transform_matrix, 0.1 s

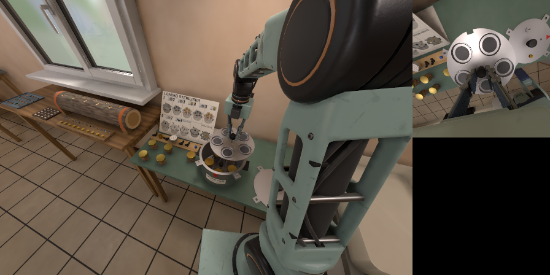R 462 68 284, 1 0 -100, -33 -94 0, 25. Base. Camera 0 144 724, 70 7 -71, 11 -99 0
matrix: 0.944 -0.329 0.008 0.462 -0.329 -0.944 -0.002 0.068 0.009 -0.001 -1.000 0.284; gripper: 0.025
base: 0.000 0.000 0.000

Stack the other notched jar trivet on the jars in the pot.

matrix: 0.958 -0.288 0.000 0.456 -0.288 -0.958 -0.002 0.098 0.001 0.002 -1.000 0.250; gripper: 0.015
